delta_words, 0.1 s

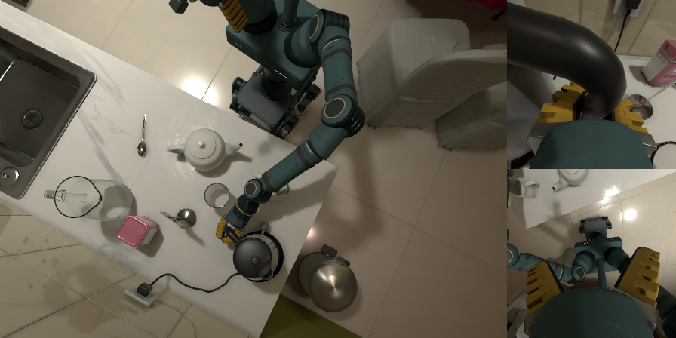R -80 606 450, 0 100 0, -81 0 59, 87. L -98 1014 -64, -58 34 -74, -79 0 62, 0. Camera 1124, 0 99 16, 100 0 0

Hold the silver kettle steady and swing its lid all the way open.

R right 0 L left 1 near 6 tipaway 0
